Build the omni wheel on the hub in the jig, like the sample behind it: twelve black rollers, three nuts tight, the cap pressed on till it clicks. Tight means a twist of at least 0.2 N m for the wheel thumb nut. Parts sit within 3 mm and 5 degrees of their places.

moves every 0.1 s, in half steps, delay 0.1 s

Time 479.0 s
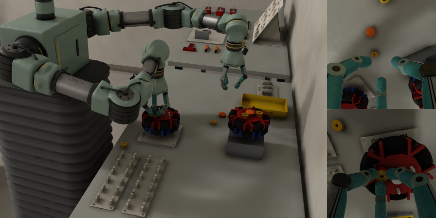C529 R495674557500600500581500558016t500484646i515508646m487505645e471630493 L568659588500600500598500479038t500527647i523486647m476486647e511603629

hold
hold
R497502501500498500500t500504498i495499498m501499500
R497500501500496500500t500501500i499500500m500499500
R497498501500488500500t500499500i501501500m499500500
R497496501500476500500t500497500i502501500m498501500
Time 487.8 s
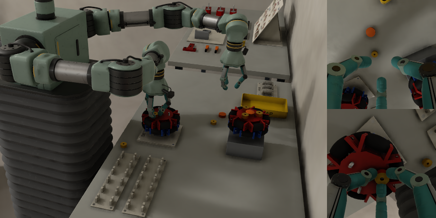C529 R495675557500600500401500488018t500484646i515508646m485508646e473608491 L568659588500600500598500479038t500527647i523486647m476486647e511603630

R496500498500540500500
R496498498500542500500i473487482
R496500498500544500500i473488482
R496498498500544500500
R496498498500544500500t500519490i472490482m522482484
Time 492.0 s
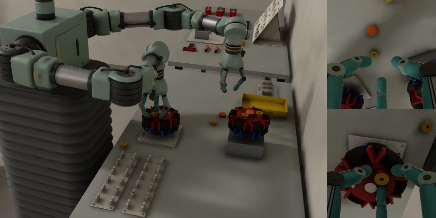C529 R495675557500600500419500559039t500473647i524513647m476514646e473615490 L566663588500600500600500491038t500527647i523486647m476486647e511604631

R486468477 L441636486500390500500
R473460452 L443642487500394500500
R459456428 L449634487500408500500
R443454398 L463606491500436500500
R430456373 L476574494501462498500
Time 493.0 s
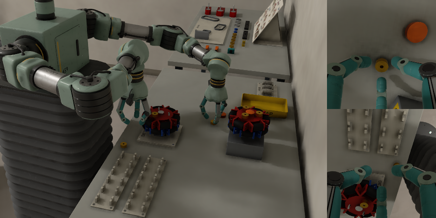C529 R476662522501600500419500559039t500473647i524513647m476514646e455606459 L555695585500600501579500561038t500527647i524486647m476487647e508628637

R406468332
R408468338
R410470343
R418472359
R429476379
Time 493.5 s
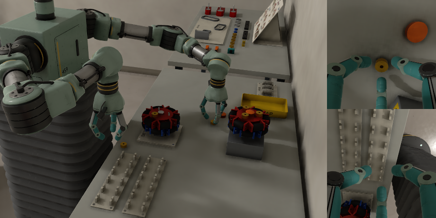C529 R460657491501600501419500559039t500473647i524513647m476514646e423602435 L555695585500600501579500561038t500527647i524486647m476487647e508629637

R446480408
R461486434
R476490459
hold
R494496493
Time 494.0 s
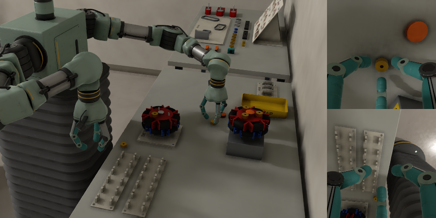C529 R451654475500600501419500559039t500473647i524513647m476514646e400602428 L555695585500600501579500561038t500527647i524486647m476487647e508629637

hold
hold
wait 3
R500496504
hold
L498496504
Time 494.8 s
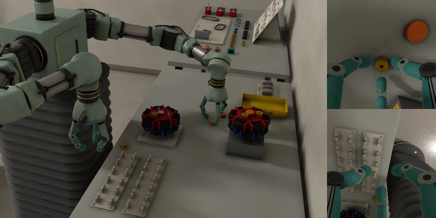C529 R450654475500600500419500559039t500473647i524513647m476514646e398602428 L555695585500600501579500561038t500527647i524486647m476487647e508629637

hold
hold
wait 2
L498500499
L498502499
L499506497
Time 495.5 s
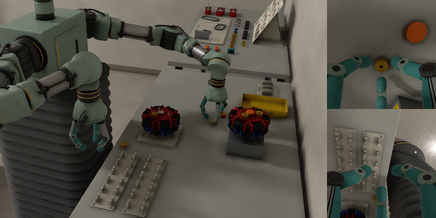C529 R451654475500600500419500559039t500473647i524513647m476514646e399602428 L555695585500600501579500561038t500527647i524486647m476487647e508628637

L500508496498498499500
L500510496
L499512497
L497512501500500500500
L497510501
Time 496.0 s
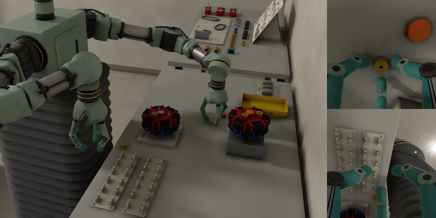C529 R451654475500600500419500559039t500473647i524513647m476514646e399602428 L555697584500600500579500562038t500527647i524486647m476487647e508630636

hold
hold
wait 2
Lt500494500i495503500m505503500
Lt500488500i490506500m511506500
Lt500488500i490506500
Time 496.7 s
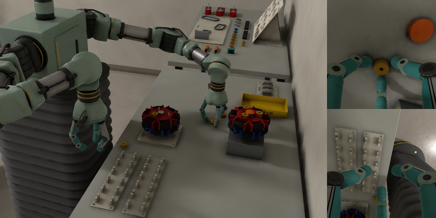C529 R451654475500600500419500559039t500473647i524513647m476514646e399602428 L555699584500600501579500561036t500526647i523487647m477487647e508631635

Lt500494500i494503500m506503500
Lt500496498i494503497m506503497
Lt500492495i489506493m511506493
Lt500489494i485509491m514508491
Li486508492m514508492
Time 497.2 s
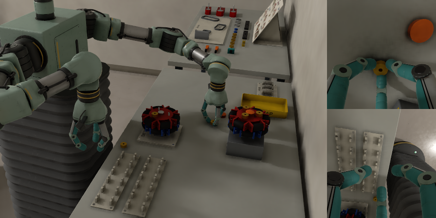C529 R451654475500600500419500559039t500473647i524513647m476514646e399602428 L555699584500600501579500561019t500516646i516491646m485491646e508631635

hold
Li486508492
Lt500489495m514508492
Li485508492m515508492
hold
Lt500489494
hold
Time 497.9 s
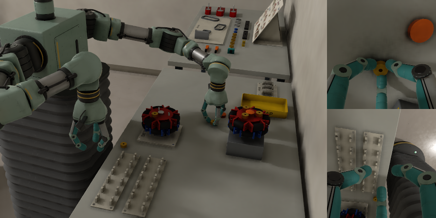C529 R451654475500600500419500559039t500473647i524513647m476514646e399602428 L555699584500600501579500561018t500516646i515491646m485492646e508631635

hold
L497488503
L495478502500498500500
L488460497500494500500
L478442491500486500500
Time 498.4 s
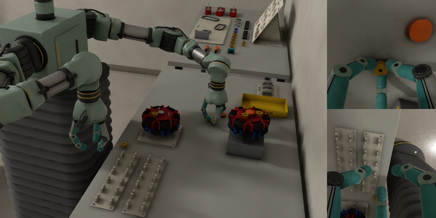C529 R451654475500600500419500559039t500473647i524513647m476514646e399602428 L555697584500600501579500562018t500516646i515491646m485491646e508630636

L457424480500472500500
L433412468500454500500
L405404453500436500500
L381406443499418502500e502486501
L361410433499406502500e503496488
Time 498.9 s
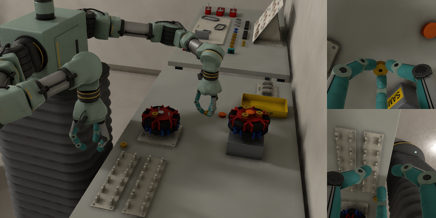C529 R451654475500600500419500559039t500473647i524513647m476514646e399602428 L545683578500600500561500579018t500516646i515491646m485491646e508625639

L352420429499400502500e504508469
L354432430500400500500e506510455
L364446436500406500500e508502451
L386464446499420502500
L409478458499438502500
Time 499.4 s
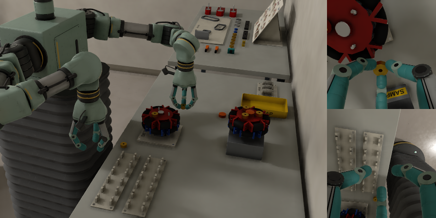C529 R451654475500600500419500559039t500473647i524513647m476514646e399602428 L519670565501600500504500600018t500516646i515491646m485491646e509625635

L438490472499458502500
L461498484499474502500
hold
hold
hold
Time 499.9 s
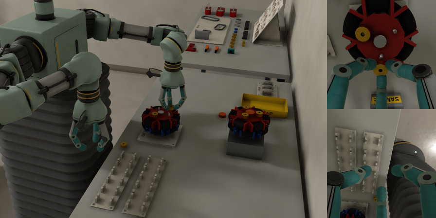C529 R451654475500600500419500559039t500473647i524513647m476514646e399602428 L509669560500600500480500598018t500516646i515491646m485491646e510626629

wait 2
L497498503
L497500503
L494504504
L493506506
L492510508
L492510508
